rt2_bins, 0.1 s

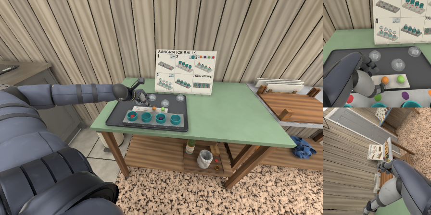R 421 -356 495, 89 45 7, 45 -85 -29, 96, tips 15 -12 123, 21 106 124, 4 106 125, -13 107 122, -28 104 102. L 535 415 81, 38 -42 -82, -74 -67 0, 20, tips 15 -23 124, 15 -71 125, 6 -44 74, -10 -40 66, -22 -39 59. Base. Head 34 41. Camera 120 47 515, 63 43 -65, 56 -83 0

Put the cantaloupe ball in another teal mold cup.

0 128 128 128 128 128 128 0 128 128 128 128 128 128 128 128 128 128 128 128 128 128 128 129 128 126 128 128 128 201 128 128 128 128 128 128 128 128 128 128 128 128 128 128 128 128 128 128 128 128
